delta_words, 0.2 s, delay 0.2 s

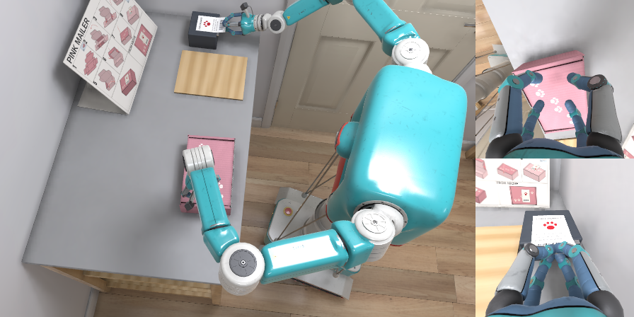R 11 1181 1107, -90 36 24, 42 62 66, 0, tips 0 -5 121, 6 0 123, 0 6 122, -5 0 123. L -53 1120 405, 0 100 -1, -88 0 -47, 55, tips 0 34 123, 33 0 123, 0 -34 123, -33 0 123. Base. Camera 2115, 4 91 41, 100 -5 0

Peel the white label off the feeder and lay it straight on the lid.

R right 8 up 7 near 1 tipaway 0t500525478i461500459m500464461r538500459 L right 0 tipaway 0 open 1t500500500i500500500m500500500r500500500 B500500500
